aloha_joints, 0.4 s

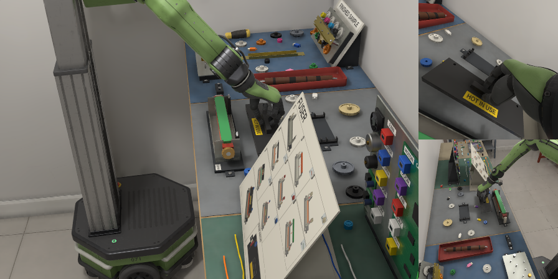R joints -52 106 83 7 107, 451 -543 79, 1 2 -100, 100 -2 1, 9, tips 15 35 124, 23 60 125, 6 60 125, -10 42 56. Torso joints 759. Base. Camera 176 -1815 843, 8 84 -53, 99 -13 -6
[-0.912, 1.842, 1.447, 0.127, 1.869, 0.10, 0.015, 0.035, 0.124, 0.023, 0.060, 0.125, 0.006, 0.060, 0.125, -0.010, 0.042, 0.056, 0.759, 0.000, 0.000, 0.000]

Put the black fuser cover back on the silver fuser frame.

[-0.918, 1.845, 1.453, 0.112, 1.872, 0.00, 0.015, 0.049, 0.119, 0.022, 0.054, 0.123, 0.005, 0.052, 0.122, -0.011, 0.043, 0.055, 0.807, 0.000, 0.000, 0.000]
